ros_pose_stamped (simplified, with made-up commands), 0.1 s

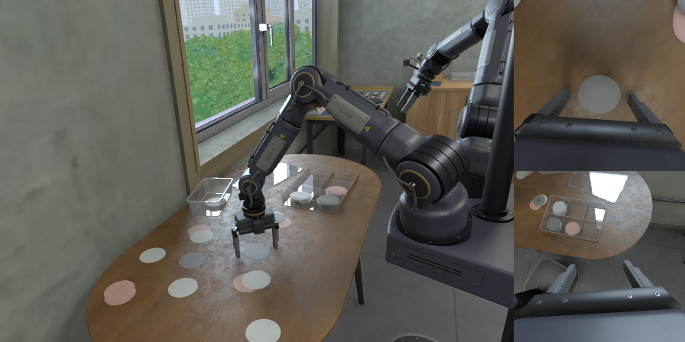R 398 -474 1064, 43 27 -86, 53 -84 0, 88. L 512 275 762, 0 0 -100, -50 -87 0, 110. Base. Camera -167 956 1398, 65 -67 -37, -73 -68 -6
right_pose: {position: {x: 0.3978, y: -0.4738, z: 1.0635}, orientation: {x: -0.926, y: -0.269, z: -0.256, w: 0.073}}
right_gripper: {position: 0.0885}
left_pose: {position: {x: 0.5120, y: 0.2750, z: 0.7620}, orientation: {x: -0.967, y: 0.256, z: 0.000, w: 0.000}}
left_gripper: {position: 0.1096}
base: {forward: 0.0000, left: 0.0000, turn_left: 0.000}

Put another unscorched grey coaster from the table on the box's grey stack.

right_pose: {position: {x: 0.3978, y: -0.4736, z: 1.0638}, orientation: {x: -0.926, y: -0.269, z: -0.256, w: 0.073}}
left_pose: {position: {x: 0.5114, y: 0.2748, z: 0.7586}, orientation: {x: -0.967, y: 0.256, z: 0.000, w: 0.000}}
left_gripper: {position: 0.0776}
